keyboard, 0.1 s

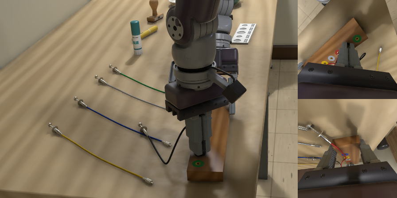R 88 468 883, -10 84 -53, 98 0 -19, 60. L 43 451 721, 0 100 0, -89 0 -45, 6. Camera 489, -5 44 90, 99 10 0

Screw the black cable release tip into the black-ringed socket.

R> x14 L> e2 x6
